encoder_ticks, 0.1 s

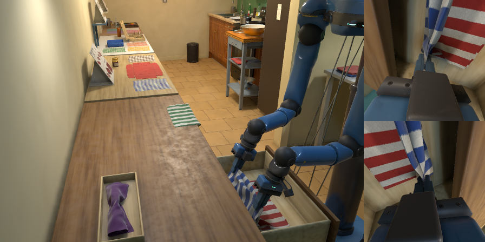R joints -35 12 87 -13 -80 -55, 523 31 755, 38 0 -92, 92 0 38, 7. L joints 10 1 100 3 -80 -100, 522 276 753, 38 0 -93, -93 0 -38, 7. Torso joints 630. Base. Camera 972 1114 1540, -17 -89 -42, -98 20 -2
1654,2189,3033,1904,1134,1421,7,2156,2061,3191,2087,1140,914,7,630,0,0,2048

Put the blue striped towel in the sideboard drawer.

1641,2165,3034,1904,1146,1435,0,2163,2029,3194,2091,1165,907,0,630,0,0,2048
